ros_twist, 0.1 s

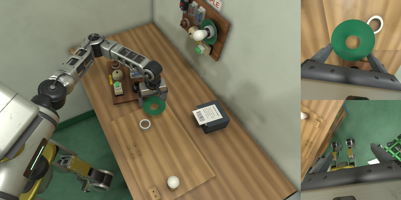R 352 -196 331, 0 0 -100, 0 -100 0, 110. L 373 421 84, 0 0 -100, -89 -45 0, 101. Base. Camera 499 -152 933, -13 55 -82, 98 22 -1

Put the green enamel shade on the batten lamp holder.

right_twist: {linear: {x: 0.000, y: 0.000, z: 0.000}, angular: {x: 0.00, y: 0.00, z: 0.00}}
right_gripper: {position: 0.110}
left_twist: {linear: {x: -0.159, y: 0.166, z: 0.031}, angular: {x: 0.00, y: -0.02, z: -0.05}}
left_gripper: {position: 0.091}
cmd_vel: {linear: {x: 0.000, y: 0.000}, angular: {z: 0.00}}
